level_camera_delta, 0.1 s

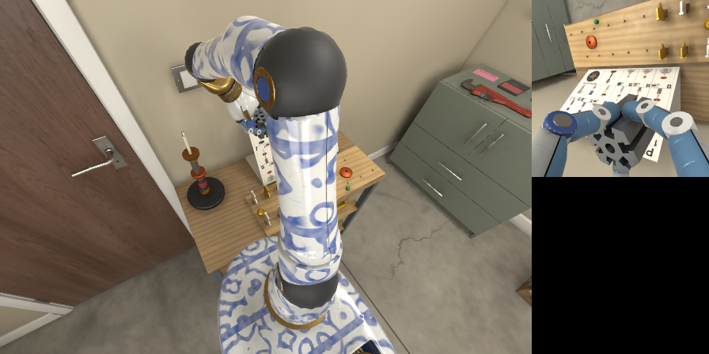R -6 471 526, 50 85 17, -86 46 23, 36, tips 0 -9 147, 9 6 147, -50 30 149. Base. Head -29 54. Camera 866, 0 81 58, 100 0 0

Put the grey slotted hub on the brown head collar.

R453456499500487500485t500503499i494502498m514491500 B500500500 E500500
